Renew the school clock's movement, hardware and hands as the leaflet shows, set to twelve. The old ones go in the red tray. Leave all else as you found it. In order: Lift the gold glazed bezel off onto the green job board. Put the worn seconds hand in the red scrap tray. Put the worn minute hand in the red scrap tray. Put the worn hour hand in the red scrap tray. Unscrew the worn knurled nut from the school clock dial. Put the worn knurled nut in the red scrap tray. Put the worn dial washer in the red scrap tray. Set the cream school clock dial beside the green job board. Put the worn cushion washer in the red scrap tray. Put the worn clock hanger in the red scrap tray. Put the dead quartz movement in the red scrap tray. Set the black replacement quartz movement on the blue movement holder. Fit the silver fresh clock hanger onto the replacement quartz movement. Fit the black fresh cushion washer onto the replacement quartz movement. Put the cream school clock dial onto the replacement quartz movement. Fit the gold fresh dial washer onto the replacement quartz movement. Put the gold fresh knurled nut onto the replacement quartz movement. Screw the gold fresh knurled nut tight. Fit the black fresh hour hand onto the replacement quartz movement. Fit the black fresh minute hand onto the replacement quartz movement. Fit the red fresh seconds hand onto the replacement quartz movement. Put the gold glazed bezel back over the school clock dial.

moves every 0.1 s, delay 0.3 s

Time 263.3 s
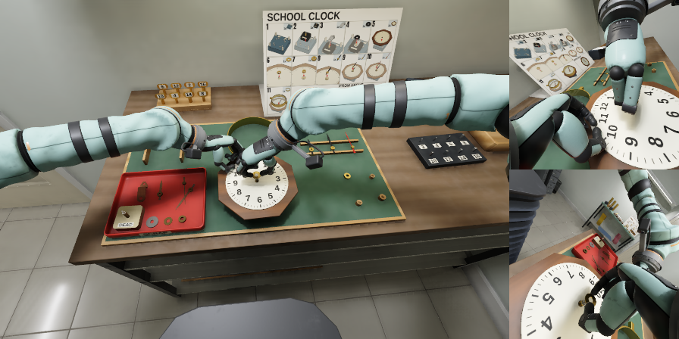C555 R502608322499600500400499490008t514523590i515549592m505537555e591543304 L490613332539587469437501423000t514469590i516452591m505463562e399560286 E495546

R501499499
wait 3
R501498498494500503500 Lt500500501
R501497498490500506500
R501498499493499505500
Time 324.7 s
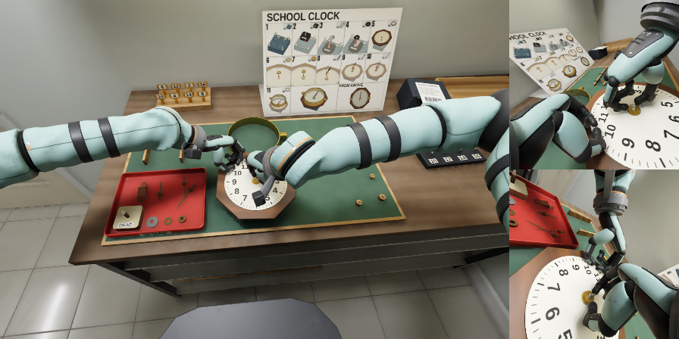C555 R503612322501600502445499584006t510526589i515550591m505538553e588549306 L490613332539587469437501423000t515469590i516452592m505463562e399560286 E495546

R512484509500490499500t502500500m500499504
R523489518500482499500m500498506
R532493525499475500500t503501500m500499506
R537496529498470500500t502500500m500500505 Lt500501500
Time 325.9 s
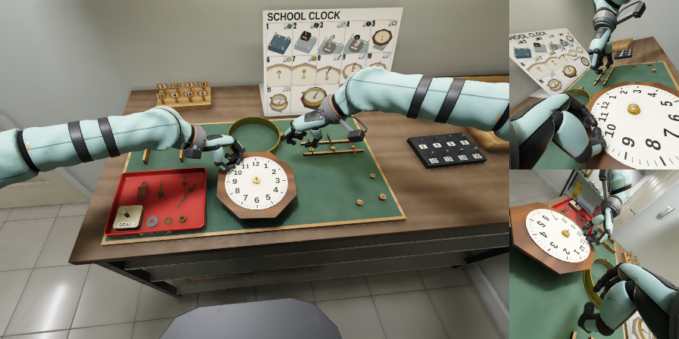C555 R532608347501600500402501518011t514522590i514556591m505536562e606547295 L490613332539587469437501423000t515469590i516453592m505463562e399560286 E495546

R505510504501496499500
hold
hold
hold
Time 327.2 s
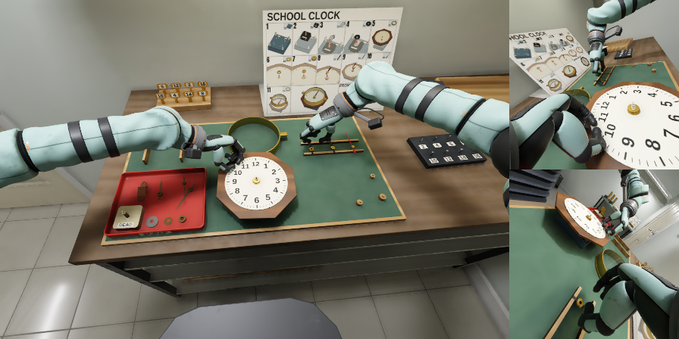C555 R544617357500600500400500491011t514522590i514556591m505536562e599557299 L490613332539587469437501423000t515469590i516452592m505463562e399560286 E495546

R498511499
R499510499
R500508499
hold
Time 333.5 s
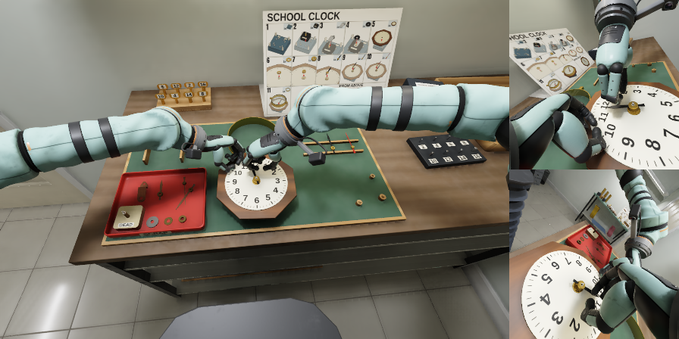C555 R505609327499600500400499500002t515529591i515549591m506537562e594547303 L490613332539587469437501423000t515469590i516452591m505463562e399560286 E495546

R500503499500499500500t500493500i499507500
R500500499500498500500i499508500
R499499499500499499500t500496500i499507501
R499499499500501499500i499505501
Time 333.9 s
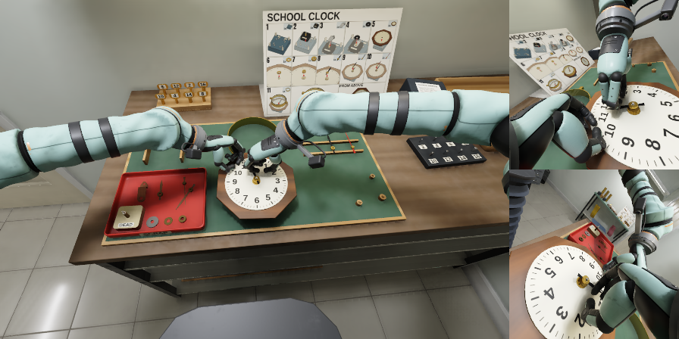C555 R506612328499600500400499500002t515528591i515550591m506537562e594550303 L490613332539587469437501423000t515469590i516452591m505463562e399560286 E495546

R500499499 Lt500501501
Ri500501500
hold
Ri500499500
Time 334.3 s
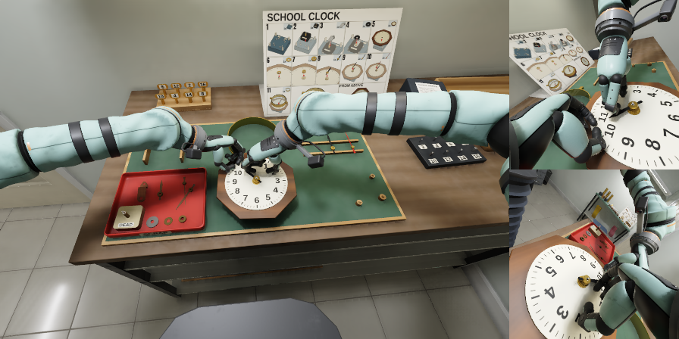C555 R505612328500600500400500499012t515523591i514558592m506537562e594550303 L490613332539587469437501423000t515469590i516452591m505463562e399560286 E495546

R500498499i500498500
R500493499
R500488498i500498500
R499488497500497500500
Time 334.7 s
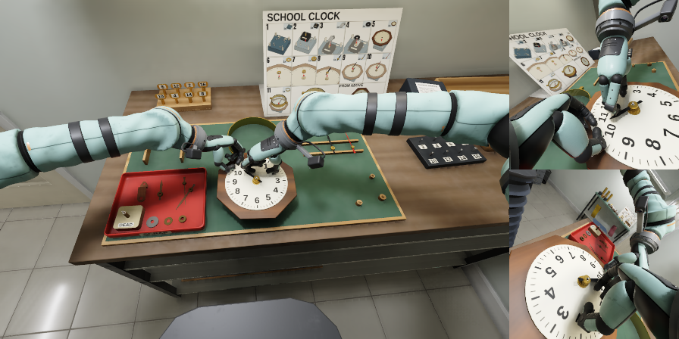C555 R506612328500600500400500500013t515522591i514559592m506537562e594550303 L490613332539587469437501423000t515469590i516452591m505463562e399560286 E495546

R498490497500492501500i500499500 Lt499500501
R497494495500484500500
R496497493500477500500
R496499492500473500500
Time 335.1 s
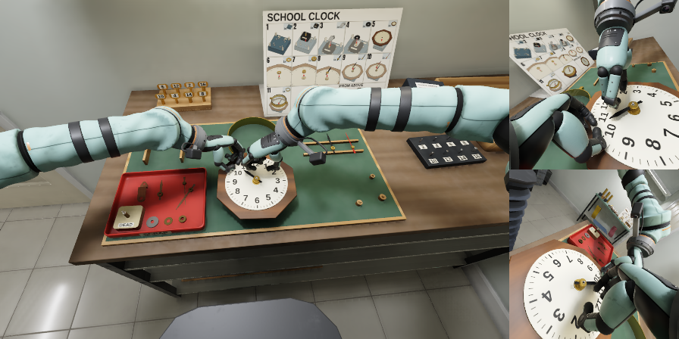C555 R505609327500600500400500498012t515522591i514557592m506537562e594548303 L490613332539587469437501423000t515469590i516452591m505463562e399560286 E495546

R496499491500471500500
R496498491500471500500
R496498492500474500500e478502508
R496498494500480500500
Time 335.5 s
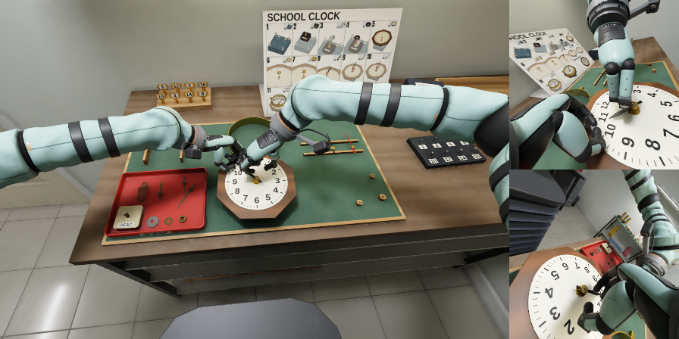C555 R504608325499600500406499466012t515523591i514556592m506537562e590552305 L490613332539587469437501423000t515469590i516452591m505463562e399560286 E495546

R498498495500487499500
R499499497500493499500
hold
Lt500502500
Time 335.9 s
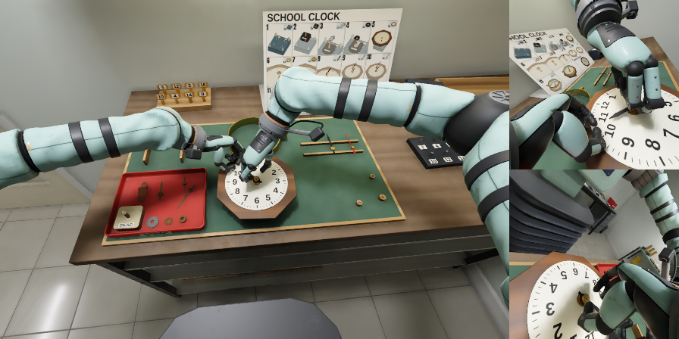C555 R502608322499600500426499433012t515523591i514556592m506537562e582553308 L490613332539587469437501423000t515469590i516452591m505463562e399560286 E495546

Lt499502500
R501499499
R501501499500499500500
R500504498
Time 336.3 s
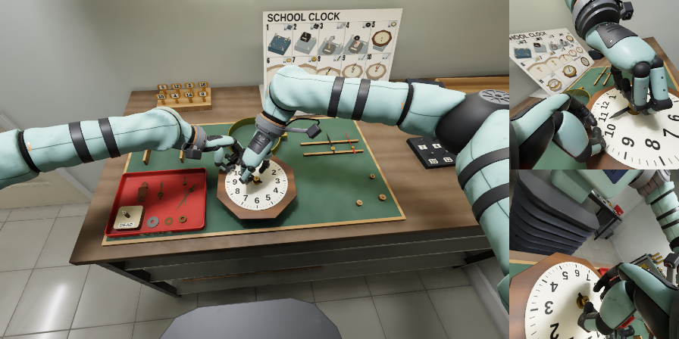C555 R502608322500600499430499428012t515523591i514556592m506537562e580553308 L490613332539587469437501423000t515469590i516452591m505463562e399560286 E495546

R500505498500499500500
R500505498500498500500
hold
R500500499 Lt500500501
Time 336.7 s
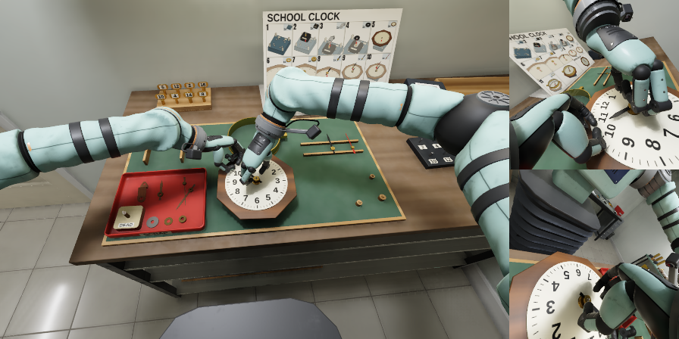C555 R502609321500600499431499428012t515523591i514556592m506537562e580554308 L490613332539587469437501423000t514469590i516452591m505463562e399560286 E495546

Rt500502500i500497500
Rt500504500i501495500
Rt500504500i501495500
Rt500503500i501495500
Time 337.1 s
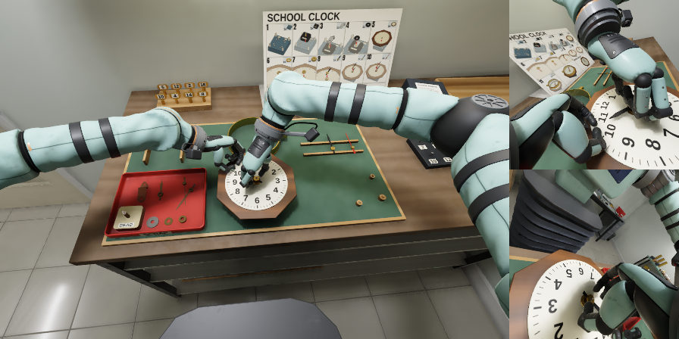C555 R502611321500600499432499427011t515523591i514556592m506537562e580555308 L490613332539587469437501423000t515469590i516452591m505463562e399560286 E495546

Rt500502500i500497500 Lt499501500
Rt500498499i500499499
Rt500500498i500498498m500500498
Rt500502498i500496498m500500497
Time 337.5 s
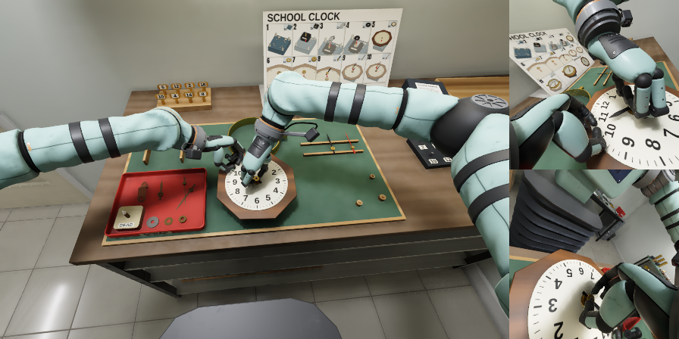C555 R502611321500600499432499427005t515526591i515550592m506537562e580555308 L490613332539587469437501423000t515469590i516452591m505463562e399560286 E495546

Rt500503499
Rm500500497
R501499499500502500500t500503499 Li499501500
R501499499500511500500t500504499m500500497
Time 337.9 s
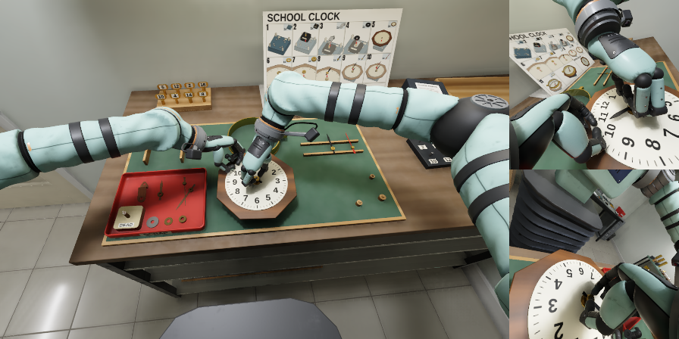C555 R502611321500600499432499427004t515526589i515548591m506537560e580555308 L490613332539587469437501423000t515469590i516452591m505463562e399560286 E495546

R500499500500521500500i501497499
R500498500500525501500t501504499i501496499m500500497
R500499499500526501500
R500499499500526500500 Lt499500501
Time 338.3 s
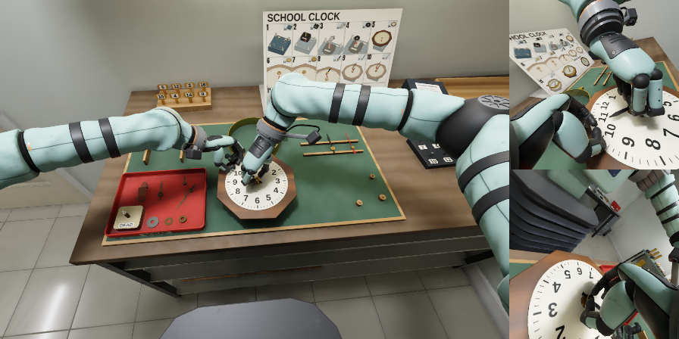C555 R502611321500600499424499435004t514526590i515548591m506537557e581555308 L490613332539587469437501423000t515469590i515452591m505463562e400560286 E495546

R500499499500526500500e513488496 Li500500501
R501499499500526500500
R501499499500524500500
R500499499500514500500
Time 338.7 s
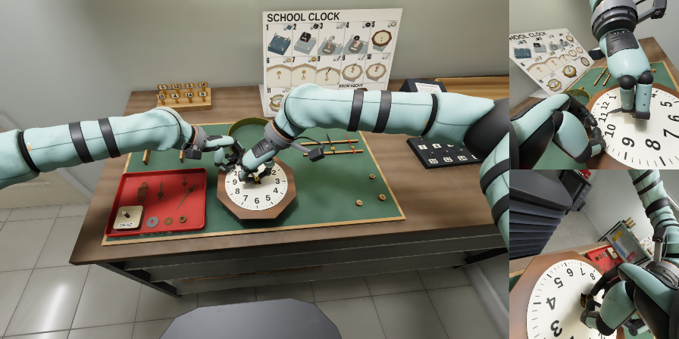C555 R502610322500600500405499470003t514527590i516548591m506537555e589553305 L490613332539587469437501423000t515469590i515452592m505463562e399560286 E495546

Li500499500
hold
R500499499501500500500
hold
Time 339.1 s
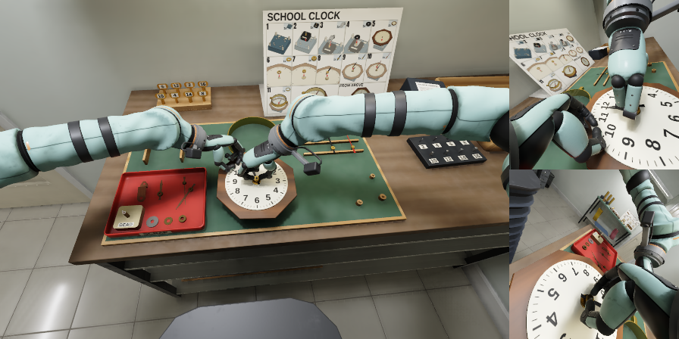C555 R502610322499600500400499497003t514527590i516548591m506537555e593547304 L490613332539587469437501423000t515469590i515452592m505463562e399560286 E495546

hold
Rt501505498i500496498
Rt502507497i501495497m500501499 Li500500499
R500499499500502500500i501494497 Lt500501500
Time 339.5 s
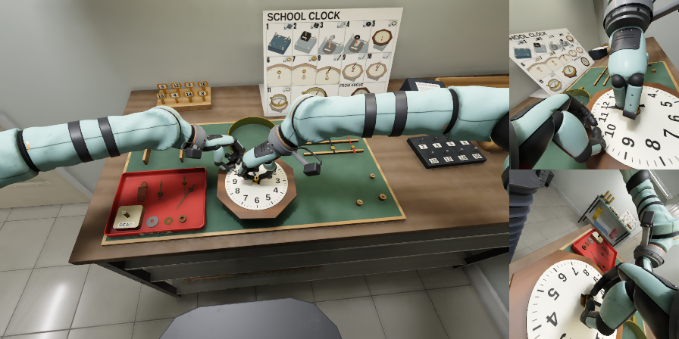C555 R502610322499600500400499497003t514526590i516548591m506537555e593547304 L490613332539587469437501423000t515469590i516452592m505463562e399560286 E495546

R500499499500509500500
R500499499500516500500m500500499
R501499499500519500500 Li500500501
R500499499500518500500
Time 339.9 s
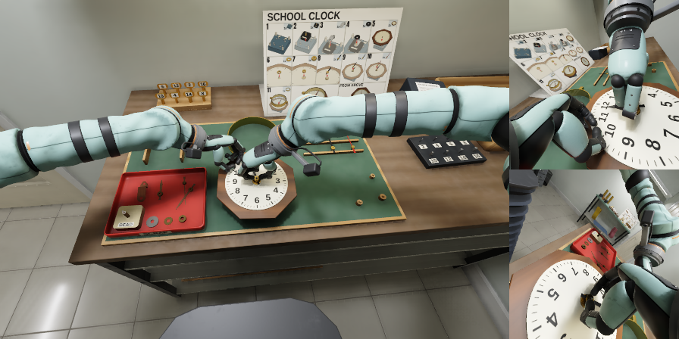C555 R502610322499600500400499499004t515527590i516548591m506538554e593547304 L490613332539587469437501423000t515469590i516452591m505463562e399560286 E495546

R500498499500512501500 Lt499501501
hold
hold
hold
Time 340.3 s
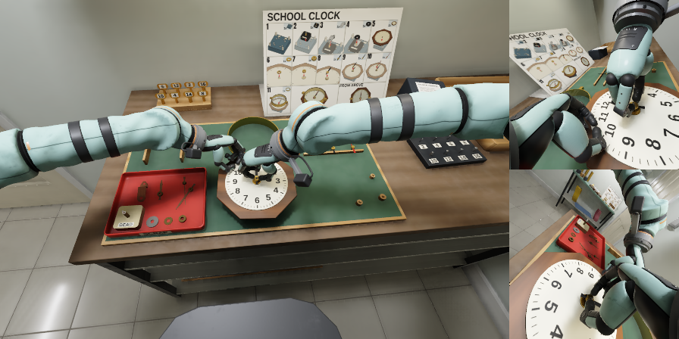C555 R502610322499600500404499526004t515526590i516548591m506538553e594544303 L490613332539587469437501423000t515469590i516452592m505463562e399560286 E495546

R500500498
R500502498t501508497 Li499500500
R500502499500500499500
hold
hold
